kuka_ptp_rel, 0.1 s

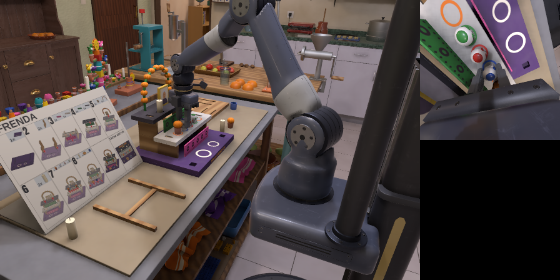R joints 20 44 77 0 59 87, 534 -169 135, 0 -1 -100, -96 28 0, 29. Torso joints 502. Base. Camera 11 779 595, 36 -82 -44, -91 -41 4

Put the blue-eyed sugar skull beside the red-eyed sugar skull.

PTP_REL {A1 0.00, A2 0.24, A3 0.01, A4 0.00, A5 -0.25, A6 0.01}
GRIP(24.2)
